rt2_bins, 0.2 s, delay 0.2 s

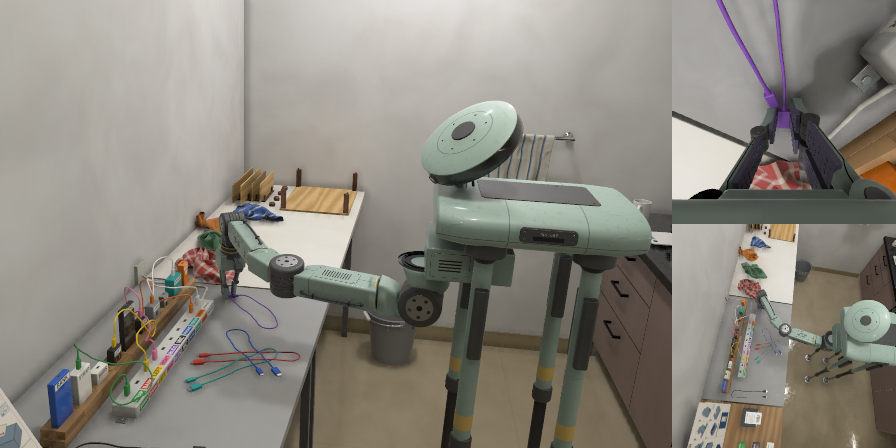R 828 -372 842, 8 -12 -99, 82 57 0, 16. Base. Camera 281 1556 1734, 10 -94 -31, -99 -12 4

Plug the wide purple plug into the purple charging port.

0 128 128 142 128 127 121 254 128 128 128
